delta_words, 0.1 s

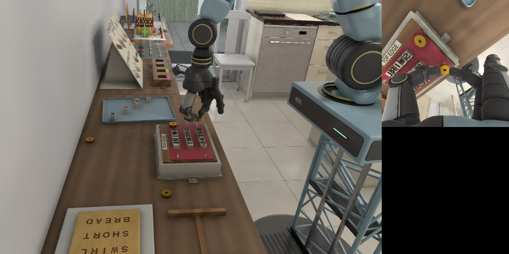R 52 455 896, 2 100 3, 60 -4 80, 18, tips 0 -23 158, 30 102 174, 0 18 160, -30 96 176. Base. Camera 545, 3 48 87, 100 -7 0

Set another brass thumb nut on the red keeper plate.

R left 1 down 11 tipaway 0 close 15t500503498i500507496m500495497r500500500 B500500500
